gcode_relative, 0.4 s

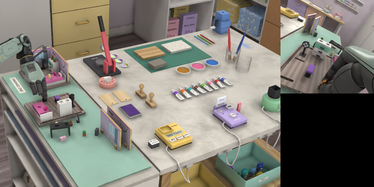R 460 282 814, 18 -13 -97, 9 -98 15, 0, tips 19 43 149, 22 64 151, 8 53 80, -13 50 72. Camera 251 -1519 1951, 30 79 -53, 95 -32 5

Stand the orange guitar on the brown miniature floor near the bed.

G91 G1 X0.7 Y1.2 Z-4.5 A0.5 B-0.4 C0.0 S0.0
